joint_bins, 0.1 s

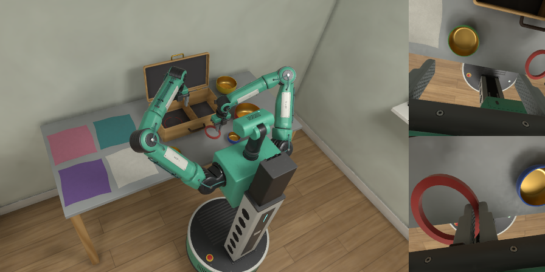R joints 142 21 -117 123 -49 65 -100, 387 -40 942, 0 1 -100, 1 -100 -1, 7. L joints 156 40 -118 98 139 -103 51, 447 227 1175, 0 0 -100, 0 -100 0, 110. Torso joints 443. Base. Camera -589 790 2293, 53 -40 -75, -50 -86 11

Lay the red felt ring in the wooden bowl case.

128 125 129 116 132 135 121 11 128 128 128 128 128 128 128 255 128 128 128 128
